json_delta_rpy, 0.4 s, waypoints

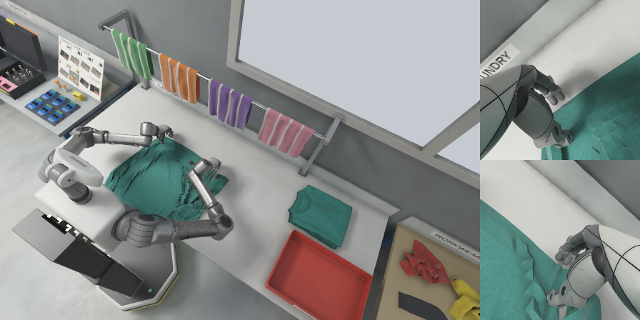R 651 -177 30, 0 0 -100, 100 0 0, 55, tips 13 15 134, 25 87 135, 7 87 136, -12 88 131. L 678 199 30, 0 0 -100, -100 0 0, 55, tips 13 -15 134, 25 -87 135, 7 -87 135, -12 -87 131. Base. Camera -33 -627 1461, 50 20 -84, 52 -85 11

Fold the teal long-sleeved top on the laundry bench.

{"right": {"position": {"x": 0.0, "y": -0.2, "z": -7.0}, "thumb": {"thumb_x": 0.3, "thumb_y": -0.1, "thumb_z": 0.0}, "index": {"index_x": 0.0, "index_y": -0.3, "index_z": 0.0}, "ring": {"ring_x": 0.0, "ring_y": 0.1, "ring_z": 0.0}}, "left": {"position": {"x": -0.3, "y": 0.3, "z": -7.2}, "thumb": {"thumb_x": 0.3, "thumb_y": 0.1, "thumb_z": 0.0}, "index": {"index_x": 0.0, "index_y": -0.1, "index_z": 0.0}, "ring": {"ring_x": 0.0, "ring_y": -0.1, "ring_z": 0.0}}}
